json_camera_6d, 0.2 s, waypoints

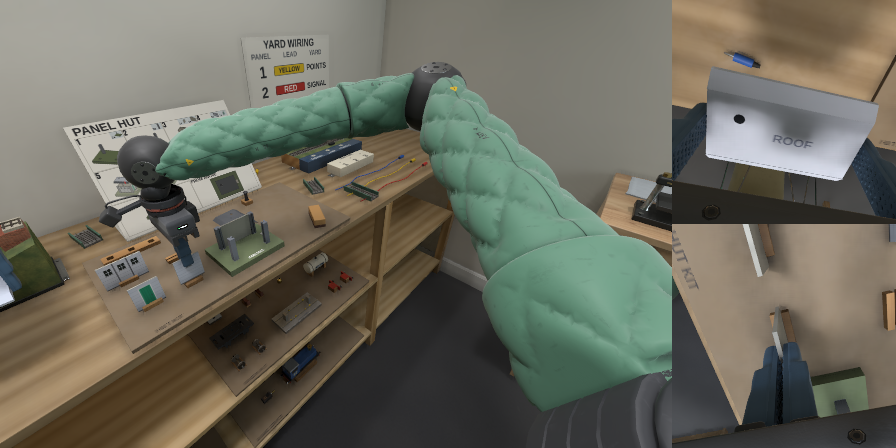R -308 71 611, 0 82 57, -73 -39 57, 2. L -516 109 404, 12 88 46, 68 -41 61, 105. Camera 481, 1 -83 -56
{"right": {"position": [-0.308, 0.071, 0.611], "rotation": [-0.687, 0.409, -0.600, -0.727, -0.391, 0.565], "gripper": 0.002}, "left": {"position": [-0.516, 0.109, 0.404], "rotation": [-0.723, -0.239, 0.648, 0.680, -0.411, 0.607], "gripper": 0.105}}

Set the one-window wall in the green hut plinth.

{"right": {"position": [-0.305, 0.037, 0.593], "rotation": [-0.802, 0.337, -0.494, -0.598, -0.444, 0.667], "gripper": 0.000}, "left": {"position": [-0.516, 0.108, 0.404], "rotation": [-0.723, -0.240, 0.648, 0.680, -0.411, 0.607], "gripper": 0.095}}
